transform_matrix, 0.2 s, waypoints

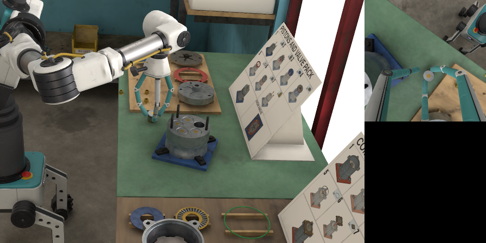R 528 -331 33, 0 0 -100, -2 100 0, 34, tips 0 -24 199, 21 11 199, -20 11 199. Base. Camera 353 -1747 908, 16 83 -53, 99 -13 9
matrix: -1.000 -0.019 0.001 0.528 -0.019 1.000 -0.005 -0.331 -0.001 -0.005 -1.000 0.033; gripper: 0.034; thumb: 0.000 -0.024 0.199; index: 0.021 0.011 0.199; middle: -0.020 0.011 0.199
base: 0.000 0.000 0.000

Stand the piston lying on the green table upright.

matrix: -1.000 -0.019 0.001 0.529 -0.019 1.000 -0.004 -0.331 -0.001 -0.004 -1.000 0.032; gripper: 0.039; thumb: 0.000 -0.027 0.199; index: 0.023 0.014 0.199; middle: -0.023 0.013 0.199
